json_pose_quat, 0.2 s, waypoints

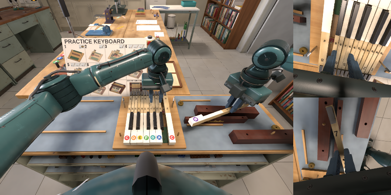R 416 -316 135, 1 -1 -100, -94 -35 -1, 11. L 484 -38 109, 1 -1 -100, -1 100 -1, 27. Base. Head 0 45. Camera 111 0 488, 71 0 -70, 0 -100 0
{"right": {"position": [0.416, -0.316, 0.135], "rotation": [0.001, 0.822, -0.569, 0.006], "gripper": 0.011}, "left": {"position": [0.484, -0.038, 0.109], "rotation": [0.007, -0.004, 1.000, -0.003], "gripper": 0.027}, "base": [0.000, 0.000, 0.000], "head": [0.001, 0.780]}

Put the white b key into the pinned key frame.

{"right": {"position": [0.430, -0.264, 0.137], "rotation": [-0.003, 0.897, -0.441, 0.009], "gripper": 0.000}, "left": {"position": [0.481, 0.022, 0.110], "rotation": [0.005, -0.004, 1.000, -0.003]}, "head": [0.002, 0.780]}
